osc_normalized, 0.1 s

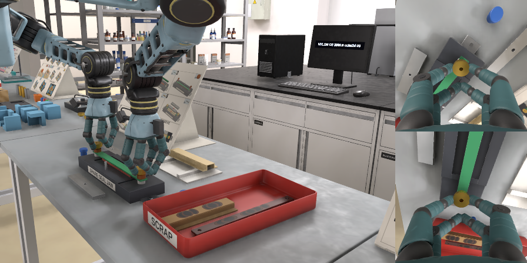R 356 -142 919, 0 -1 -100, 98 22 0, 21, tips 18 -18 130, 19 19 131, -19 5 126, -19 -4 126. L 364 105 918, 0 0 -100, 82 58 0, 21, tips 19 18 130, 19 -19 131, -19 -4 125, -19 5 125. Base. Camera -53 -843 1232, 60 75 -27, 78 -62 0

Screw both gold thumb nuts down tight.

[-0.025, 0.009, 0.000, 0.006, 0.002, -0.358, 0.89, 0.000, -0.009, 0.006, 0.000, 0.013, 0.013, 0.000, 0.013, 0.010, 0.000, -0.010, 0.010, -0.024, -0.001, -0.001, -0.002, 0.000, -0.358, 0.90, 0.001, 0.011, 0.008, 0.000, -0.013, 0.016, 0.000, -0.012, 0.015, 0.000, 0.015, 0.015, 0.000, 0.000, 0.000]
